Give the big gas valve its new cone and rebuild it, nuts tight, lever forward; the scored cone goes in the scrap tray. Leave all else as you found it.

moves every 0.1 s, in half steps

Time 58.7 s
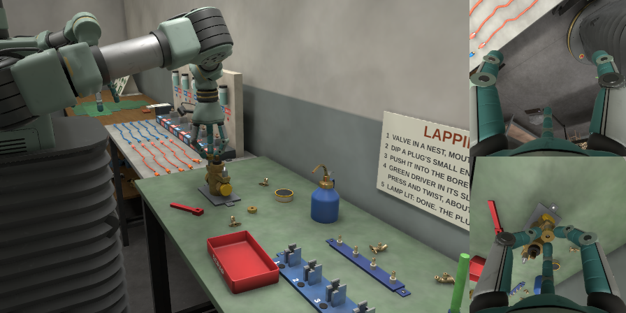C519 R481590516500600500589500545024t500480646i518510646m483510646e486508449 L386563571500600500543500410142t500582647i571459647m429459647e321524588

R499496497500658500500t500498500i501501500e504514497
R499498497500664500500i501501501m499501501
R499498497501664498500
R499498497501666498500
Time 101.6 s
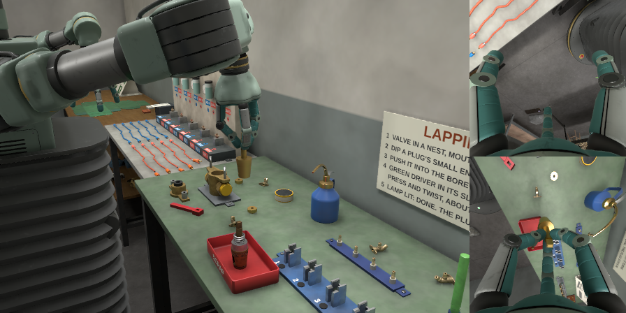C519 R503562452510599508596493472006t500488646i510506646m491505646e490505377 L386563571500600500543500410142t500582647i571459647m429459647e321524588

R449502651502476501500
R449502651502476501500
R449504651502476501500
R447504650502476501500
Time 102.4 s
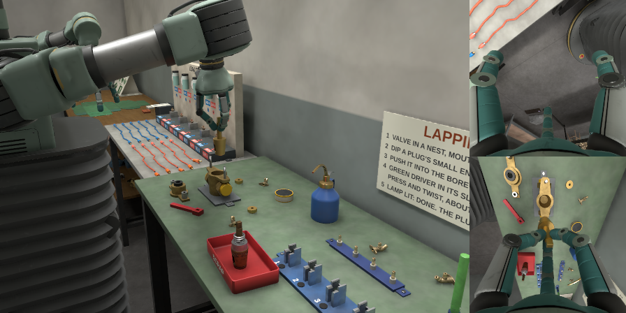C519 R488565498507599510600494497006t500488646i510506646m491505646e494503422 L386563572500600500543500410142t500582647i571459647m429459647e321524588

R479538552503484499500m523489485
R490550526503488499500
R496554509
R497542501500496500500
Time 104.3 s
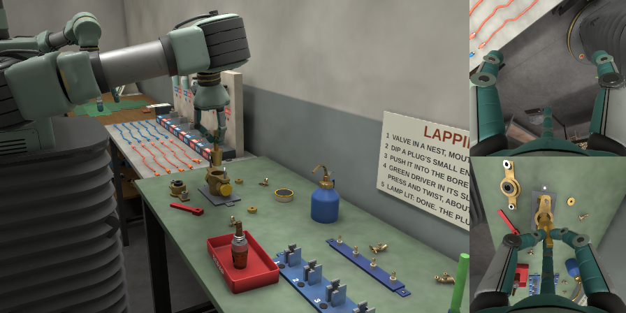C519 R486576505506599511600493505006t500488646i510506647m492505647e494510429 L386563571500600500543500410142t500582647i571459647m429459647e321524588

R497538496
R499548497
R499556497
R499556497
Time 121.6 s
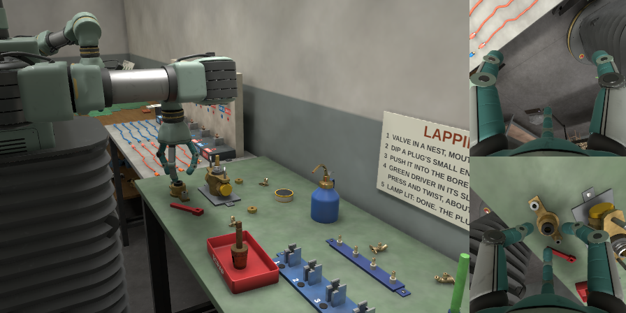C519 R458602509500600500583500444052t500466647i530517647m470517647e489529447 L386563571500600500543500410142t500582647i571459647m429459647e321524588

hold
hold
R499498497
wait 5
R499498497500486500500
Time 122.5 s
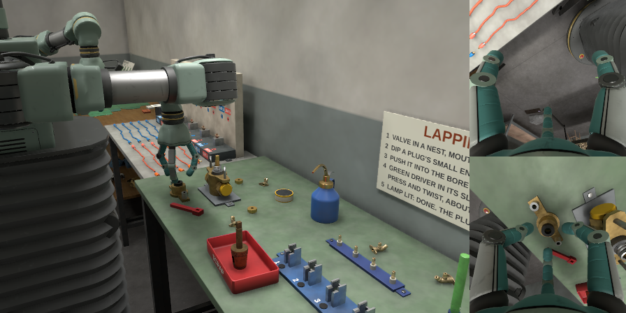C519 R458602509500600500583500445052t500466647i530517647m470517647e489530447 L386563571500600500543500410142t500582647i571459647m429459647e321524588

R499502497500466500500
R499506497500434500500
R501512498500404500500e496492507
R501514498500382500500
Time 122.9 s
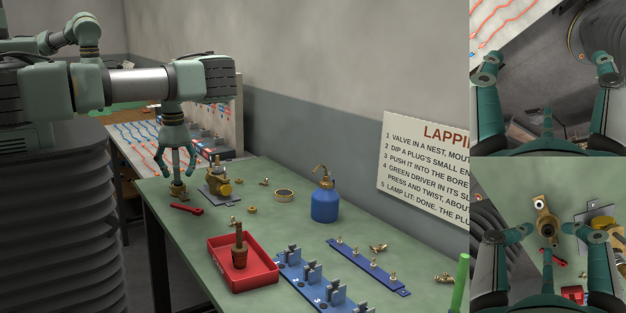C519 R458603509500600500595500469052t500466647i530517647m470517647e489528448 L386563571500600500543500410142t500582647i571459647m429459647e321524588

R501518498500374500500
R499524497500384500500
R499532497500404500500
R499536497500438500500
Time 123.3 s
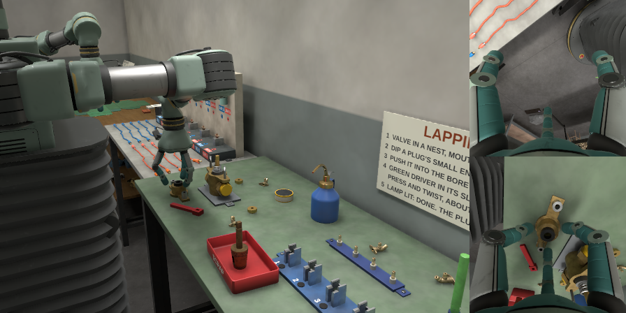C519 R458607509500600500595500531052t500466647i530517647m470517647e488527449 L386563571500600500543500410142t500582647i571459647m429459647e321524588

R499534497502466501500
R499524497
R499512497
hold
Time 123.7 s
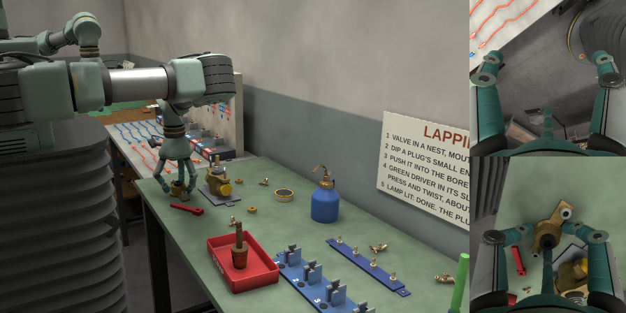C519 R458612509500600500589500545052t500466647i530517647m470517647e488529450 L386563571500600500543500410142t500582647i571459647m429459647e321524588

hold
hold
Rt500504500i496498500m504498500
Rt500505500i495497500m504497500
Rt500505500i495497500m504497500
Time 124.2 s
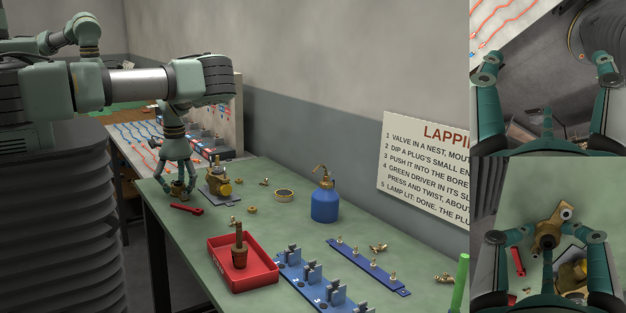C519 R458612509500600500589500545046t500469646i527516647m473516647e488529449 L386563571500600500543500410142t500582647i571459647m429459647e321524588

Rt500505500i495497500m504497500
Rt500505500i495497500m504498500
Rt500505500i499500500m505498500
Rt500502499i496498498m503498499
Rt500508497i488493495m510494496
Rt500511495i484491493m514492493
Ri485491494
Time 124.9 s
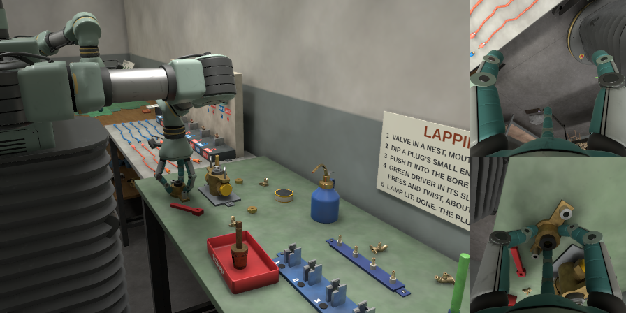C519 R458612509500600500590500545036t500474646i523513647m477513646e488529449 L386563572500600500543500410142t500582647i571459647m429459647e321524588

R499494497t500510496m513493494
R499482497
R499462497
R500424500t500511496i485491493m514493494
R503390499t500512495i483490492m516492493
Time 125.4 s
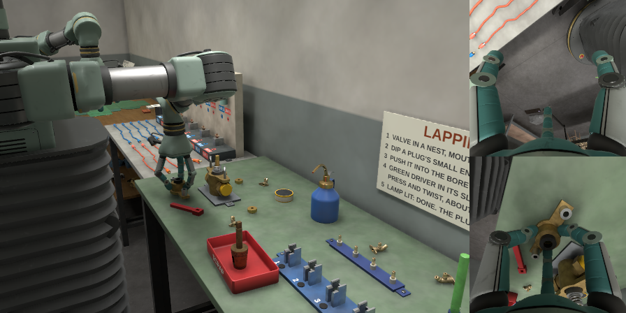C519 R458609509500600500589500545036t500474646i523513647m477513646e488526449 L386563572500600500543500410142t500582647i571459647m429459647e321524588

R517368497t500514495i481489491m517490492
R537364493t500514494i480488490m518490491
R568374489
R596390487e510438452
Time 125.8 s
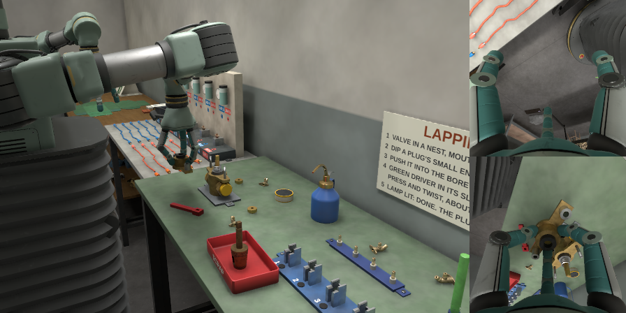C519 R463589508500600500589500545036t500474646i523513647m477513646e489512445 L386563572500600500543500410142t500582647i571459647m429459647e321524588

R613406484e510450452
R615418483
R601440485
R579466488
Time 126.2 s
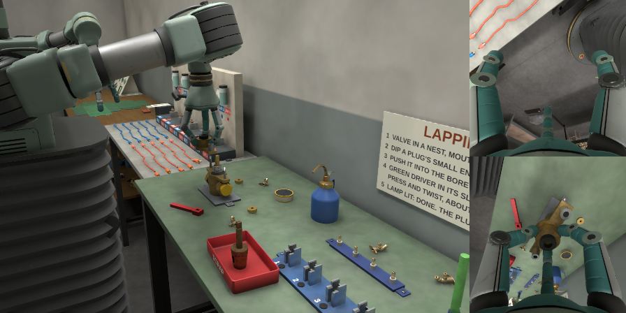C519 R480576506500600500590500545036t500474646i523513647m477513646e490505437 L386563571500600500543500410142t500582647i571459647m429459647e321524588

R548506492
R527536495
R511550496
R504548497
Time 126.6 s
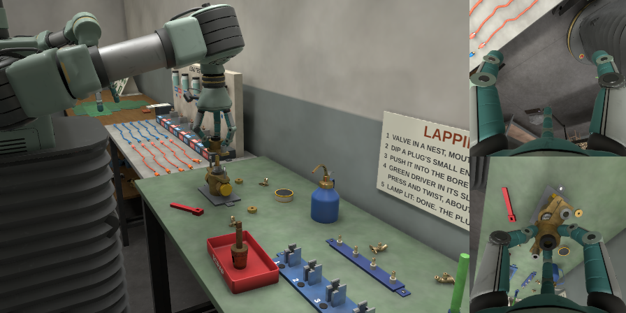C519 R486580506499600500589500545036t500474646i523513647m477513646e491507436 L386563572500600500543500410142t500582647i571459647m429459647e320524588

R499530497
hold
hold
hold
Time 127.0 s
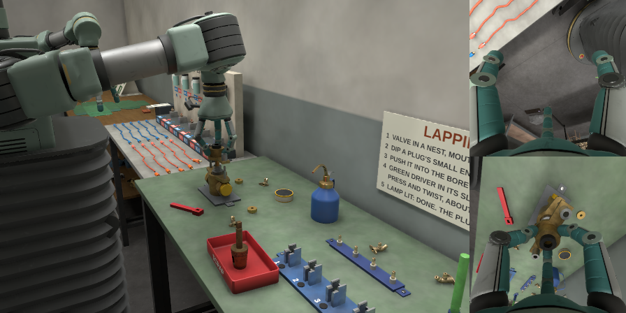C519 R486584506500600500590500545036t500474646i523513647m477513646e492510436 L386563571500600500543500410142t500582647i571459647m429459647e320524588

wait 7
R500494496
hold
hold
R498502495
R497508496
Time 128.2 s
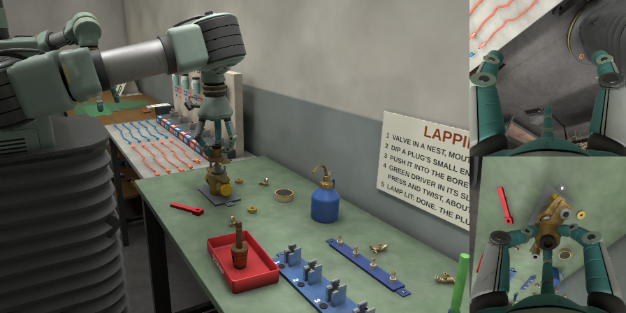C519 R487584505500600500589500545036t500474646i523513647m477513646e492510436 L386563571500600500543500410142t500582647i571459647m429459647e320524588

R497514496
R497514496
hold
hold
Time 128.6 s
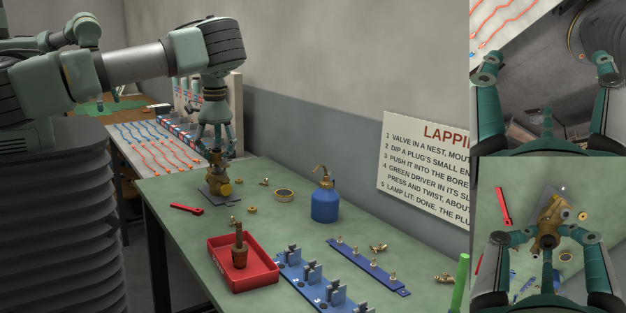C519 R486587505500600500589500545036t500474646i523513647m477513646e492512436 L386563572500600500543500410142t500582647i571459647m429459647e320524588

hold
R499496497
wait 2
R499502497
R499508497
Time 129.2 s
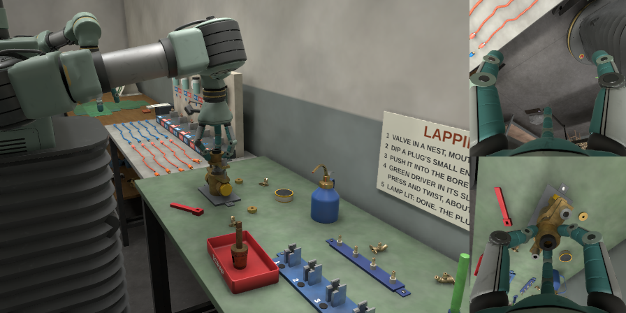C519 R486588505500600500589500545036t500474646i523513647m477513646e492512436 L386563571500600500543500410142t500582647i571459647m429459647e320524588

R498510499500502500500
R498506499
R496502498
R497500496
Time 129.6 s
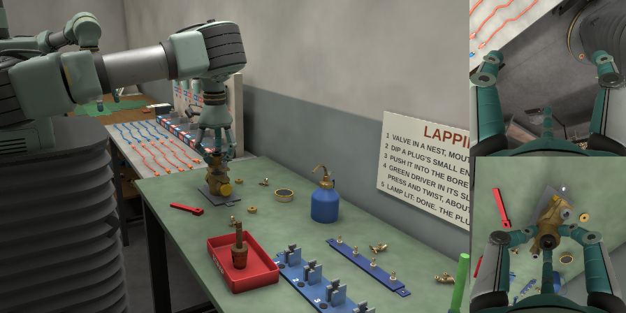C519 R486590505500600500590500544036t500474646i523513647m477513646e492514437 L386563572500600500543500410142t500582647i571459647m429459647e320524588

R498500495
R500500496501496498500
hold
R501500498
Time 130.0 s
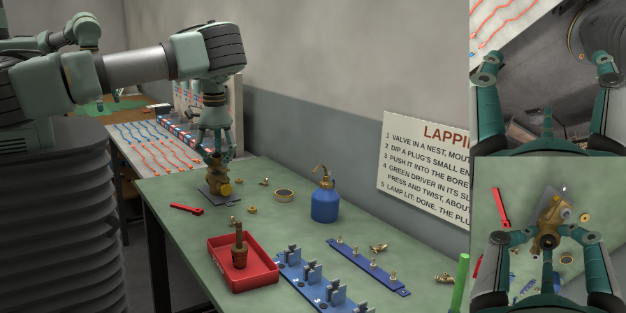C519 R486590505500600500589500545036t500474646i523513647m478513646e492514437 L386563571500600500543500410142t500582647i571459647m429459647e320524588

R499500497500500500500
R499500497
R499498497500502500500
hold
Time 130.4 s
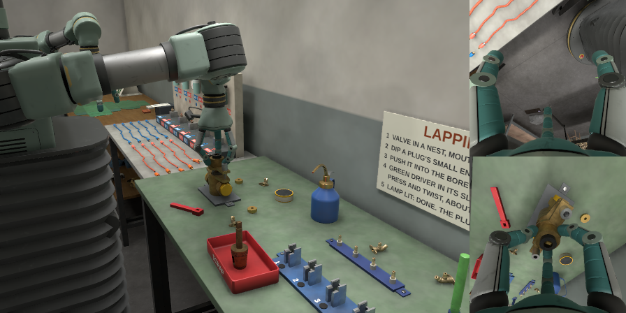C519 R486591505500600500589500545036t500474646i523513647m478512646e492515437 L386563572500600500543500410142t500582647i571459647m429459647e320524588

R499496497
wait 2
R497502496
R497510496
R499518497
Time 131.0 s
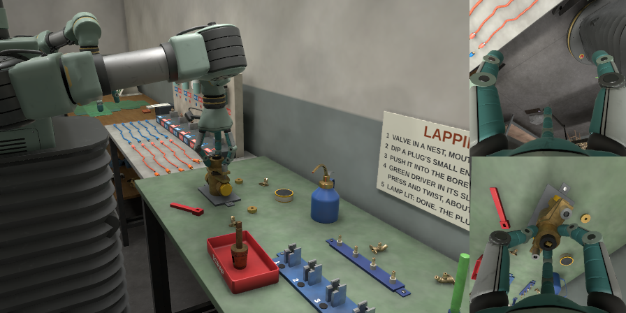C519 R486592505500600500590500544036t500474646i523513647m478513646e492515437 L386563572500600500543500410142t500582647i571459647m429459647e320524588

R499520497
R499514497
hold
hold
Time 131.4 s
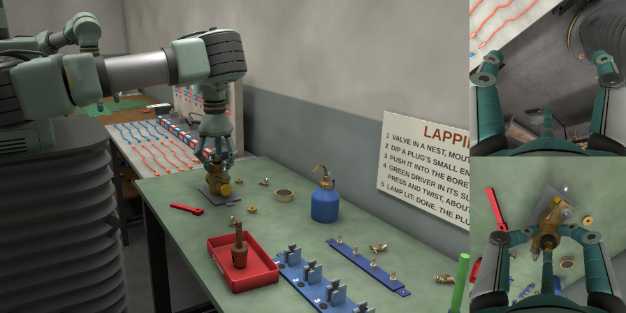C519 R486595505500600500590500544036t500474646i523513647m478513646e492517437 L386563572500600500543500410142t500582647i571459647m429459647e320524588

hold
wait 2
Rt500507498i490494496m509495497
R499494497t500501500i499500500m501500500
R499484497t500499500i501501500m499501500
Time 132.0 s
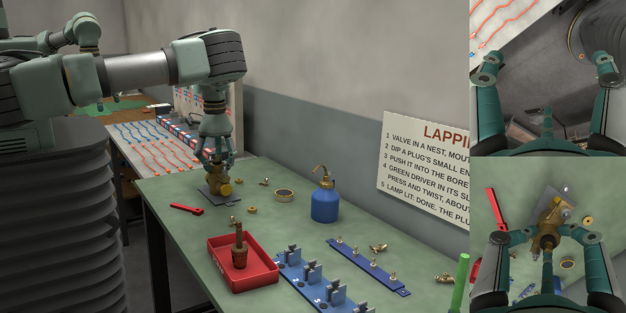C519 R486595505500600500590500544037t500473647i523513647m477513647e492517437 L386563571500600500543500410142t500582647i571459647m429459647e320524588

R499472497t500497500i502501500m498501500
R498450499500502500500t500496499i503501499m497501499
R499434497500506500500m497501500
R500426496502518501500t500498500i503502500m497502500
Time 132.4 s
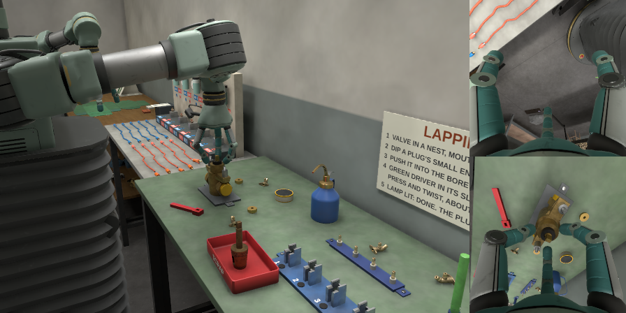C519 R486588505500600500590500543045t500469646i527515646m474515646e492513437 L386563571500600500543500410142t500582647i571459647m429459647e321524588

R503430490500530500500
R514448476500542500500t500499501
R528468460500548500500
R548492439500556500500t500499500
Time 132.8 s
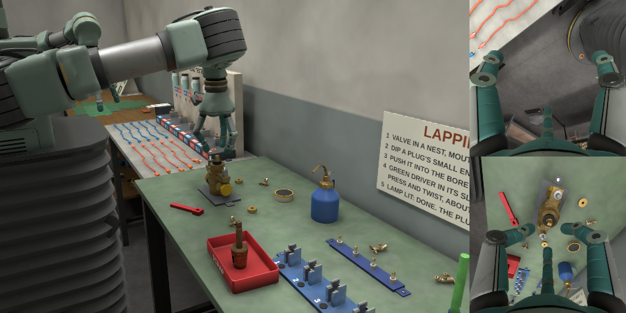C519 R489581502500600500597500523048t500468647i528516647m472516646e492508433 L386563572500600500543500410142t500582647i571459647m429459647e321524588

R564508420500564500500
R577518402500574500500
R583524394500580500500
R579528398500578500500
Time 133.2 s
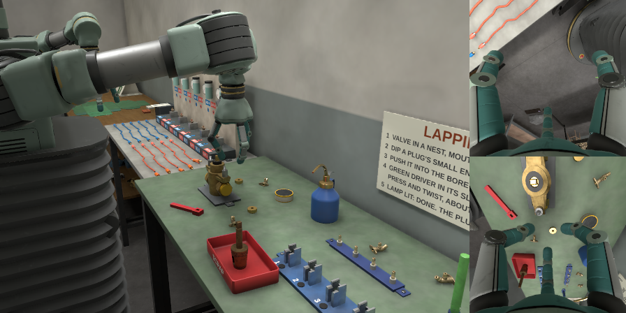C519 R499583490500600500599500489049t500467646i528516647m472516646e495510420 L386563571500600500543500410142t500582647i571459647m429459647e321524588

R568534411500574500500
R551548432500570500500
R536566453500568500500
R520586472500564500500
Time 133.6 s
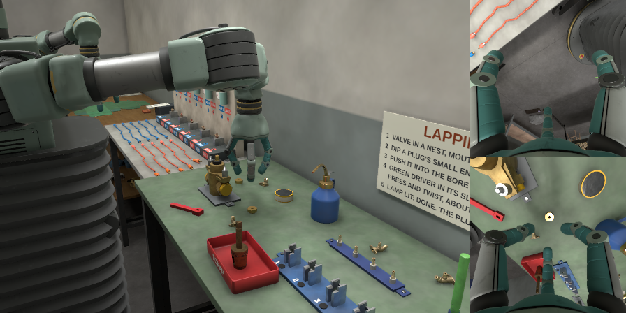C519 R509592477500600500585500448049t500467646i528516647m472516646e497516409 L386563571500600500543500410142t500582647i571459647m429459647e320524588

R509596486500556500500
R501584494500538500500
R499564497
R499536497
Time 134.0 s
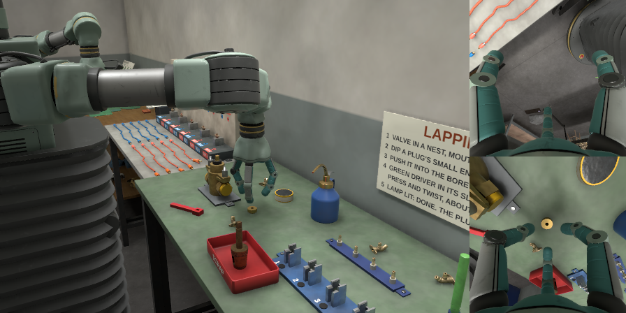C519 R509604476499600500573500432049t500467646i528516647m472516646e498525409 L386563572500600500543500410142t500582647i571459647m429459647e320524588

R499518497
hold
hold
hold
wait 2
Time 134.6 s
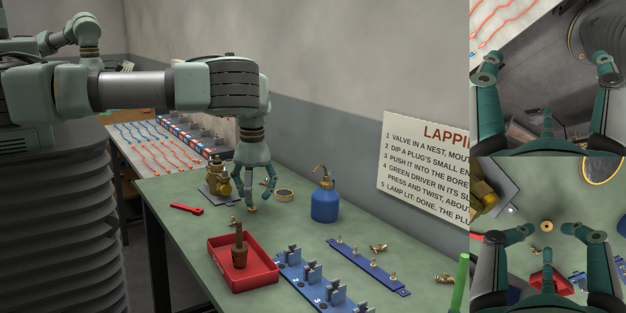C519 R509606476500600500573500431049t500467646i528516647m472516646e498527409 L386563571500600500543500410142t500582647i571459647m429459647e320524588

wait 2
R497506501500502500500t500505500i495497500m504498500
R498516504
R497530505t500505500i495497500m504498500
R498540504501502498500t500501500i499499500m501500500
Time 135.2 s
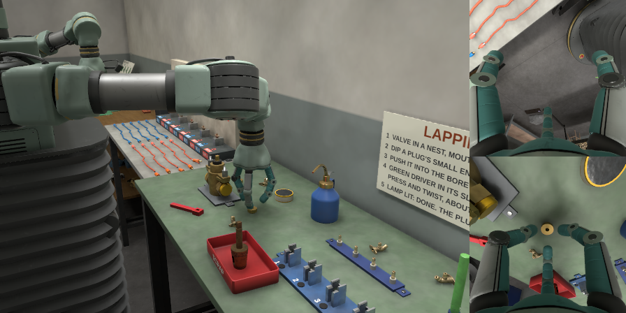C519 R509609477500600500572500431038t500473646i523513647m476514646e498528410 L386563571500600500543500410142t500582647i571459647m429459647e320524588

R497540501t500504499i494496498m506497498
R498534499t500502500i498499500m502498500e498534504
R498522499t500504499i494497498m505497498e498526504
Rt500500501i501501501m500500501
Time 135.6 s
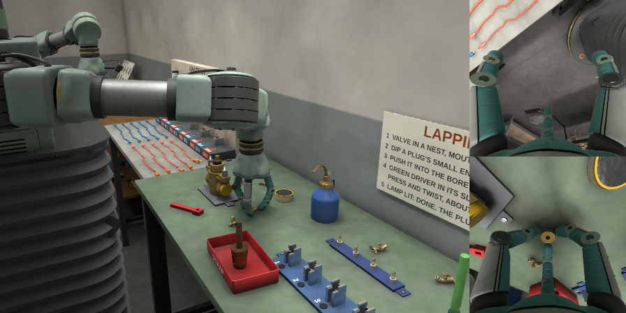C519 R509615477500600500572500430030t500476646i519511646m480511645e498533411 L386563571500600500543500410142t500582647i571459647m429459647e320524588

hold
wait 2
Rt500503500i497498500m503498500
Rt500505500i496498500
Rm504498500
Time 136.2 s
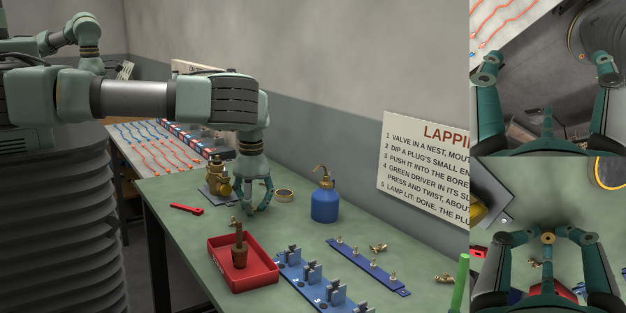C519 R509615477500600500572500430027t500478646i518511647m481511646e498533411 L386563571500600500543500410142t500582647i571459647m429459647e320524588

Rt500505500i496498500m504498500
Rt500505500i496498500m504498500
Rt500505500i496497500m504498500
Rt500503499i496497498m504498498
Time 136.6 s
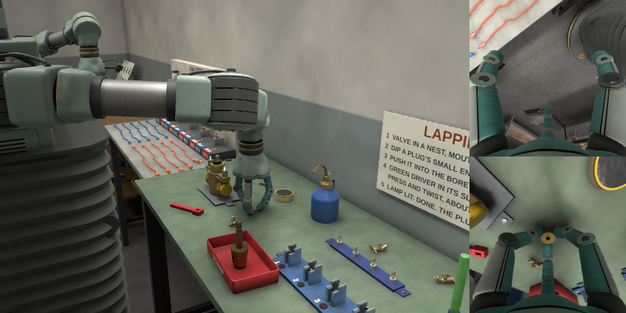C519 R509614478500600500572500430020t500483647i516510647m484510647e498533411 L386563571500600500543500410142t500582647i571459647m429459647e320524588

Rt500507496i489493494m510494494
Rt500512493i483490490m516490490
Rt500513493i483490490m516490491
R500498496500498500500i483491490m516491491
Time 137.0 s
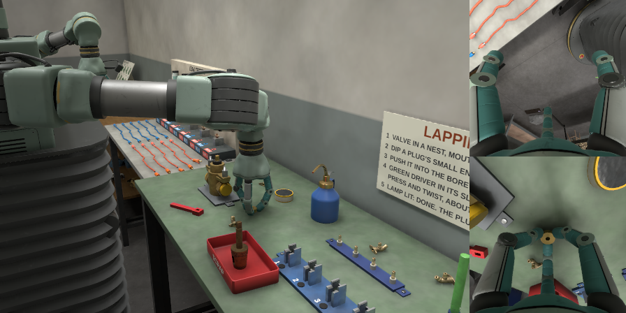C519 R509615477500600500572500430018t500483646i515508646m485509646e498533411 L386563571500600500543500410142t500582647i571459647m429459647e320524588

R499484497500496500500
R499466497500488500500
R498434499500466500500
R497402501500438500500
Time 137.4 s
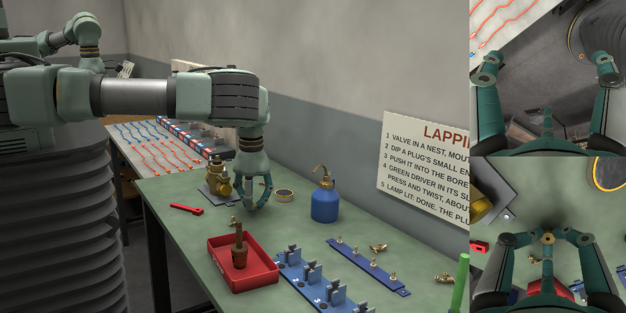C519 R509611477500600500576500435018t500483646i515509646m485509646e498531411 L386563571500600500543500410142t500582647i571459647m429459647e320524588

R489378508500408500500
R477362520500388500500
R457364539500378500500
R437374556498376499500
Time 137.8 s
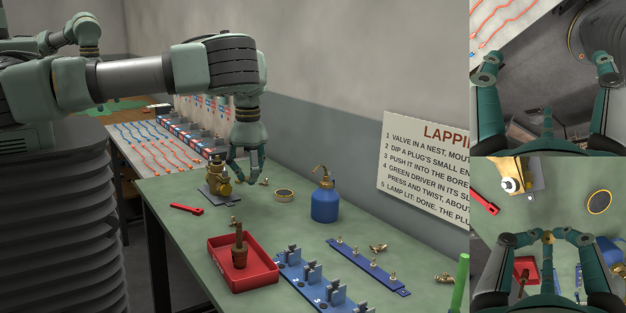C519 R507592480500600501598500482018t500483646i515509646m485509646e497516412 L386563571500600500543500410142t500582647i571459647m429459647e320524588

R426388564497382501500
R425402566497390501500
R434426557499402502500
R449456546500412500500
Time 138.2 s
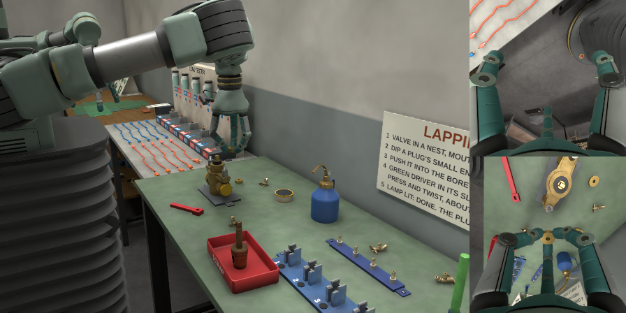C519 R496576491500600500591500542018t500483646i515509646m485509646e494504421 L386563572500600500543500410142t500582647i571459647m429459647e320524588

R466498528500424500500
R482534514500438500500
R492554503501458503500
R497554501
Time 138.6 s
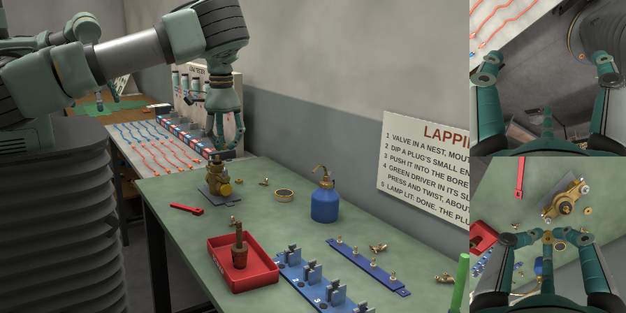C519 R492577494500600499572500570018t500483646i515509646m485509646e493504425 L386563571500600500543500410142t500582647i571459647m429459647e321524588

R498536499
R499518497
hold
R497500496501500498500
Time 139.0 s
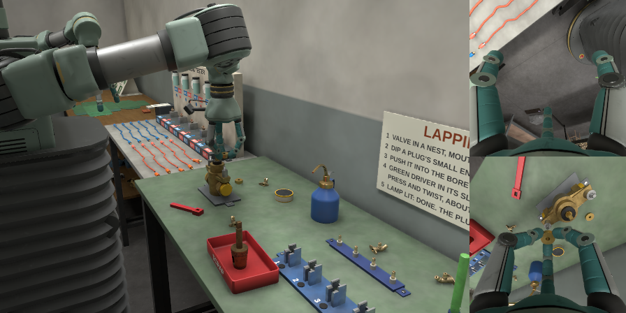C519 R492583495499600500567501574018t500483646i515509646m485509646e494507426 L386563571500600500543500410142t500582647i571459647m429459647e320524588

hold
hold
hold
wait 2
R499506497
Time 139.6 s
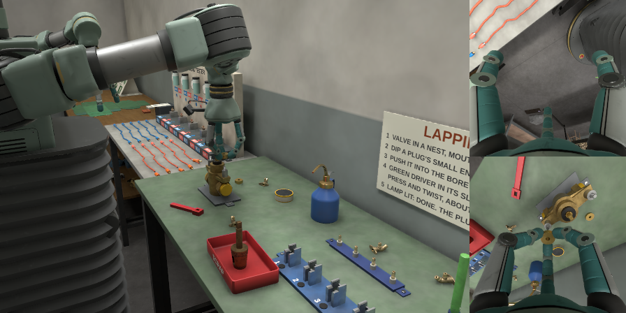C519 R492583495500600500567500574018t500483646i515509646m485509646e494507426 L386563571500600500543500410142t500582647i571459647m429459647e320524588

R499516497
R499526497
R498530499
R498526499
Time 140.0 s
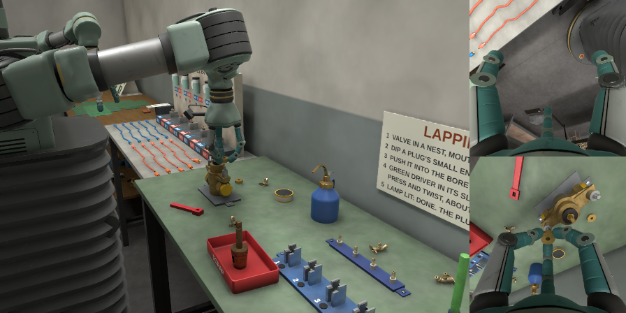C519 R492587495500600500567500574018t500483646i515509646m485509646e494509426 L386563571500600500543500410142t500582647i571459647m429459647e320524588

R498520499
R499512497
R499504497
hold
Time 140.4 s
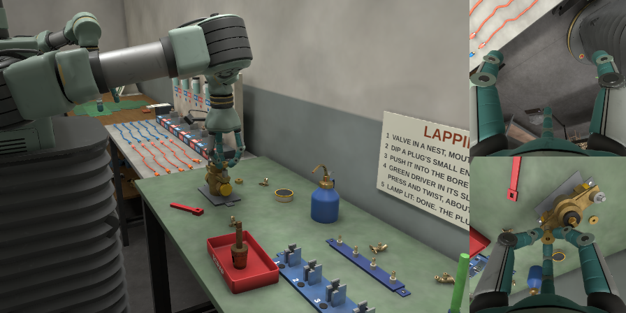C519 R492590495500600500567500574018t500483646i514509646m485509646e494511427 L386563571500600500543500410142t500582647i571459647m429459647e321524588

hold
R499502497
R499508497500504500500
R499508497500522500500
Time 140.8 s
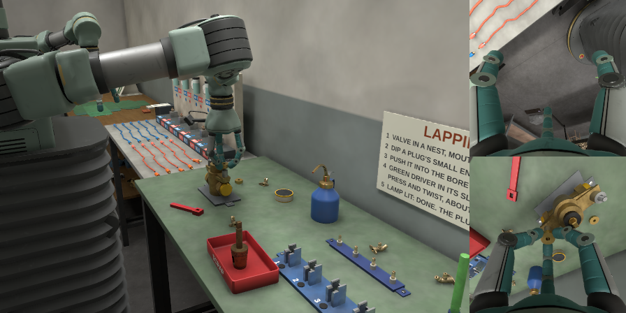C519 R492591495500600500568500573018t500483646i514509646m485509646e495512427 L386563571500600500543500410142t500582647i571459647m429459647e320524588

R499504497500550500500
R499500497500590500500
R498498499500624500500
R498498499500648500500e504528495
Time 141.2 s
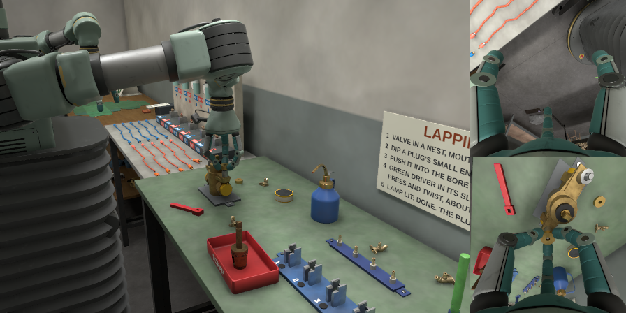C519 R492591495500600500594500535018t500484646i514509646m485509646e495513427 L386563571500600500543500410142t500582647i571459647m429459647e320524588

R499498497500660500500
R499498497500664500500
R499498497500664500500
R497498496500666500500
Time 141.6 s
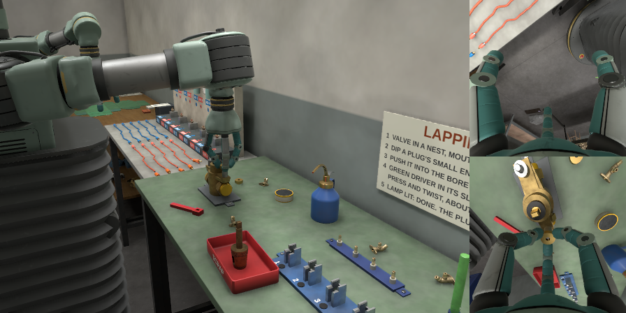C519 R492591495500600500587500451018t500484646i514509646m485509646e496518426 L386563572500600500543500410142t500582647i571459647m429459647e321524588

R497498496501666498500
R497498496501666498500
R497498496500666500500e503538499
R496498498500666500500
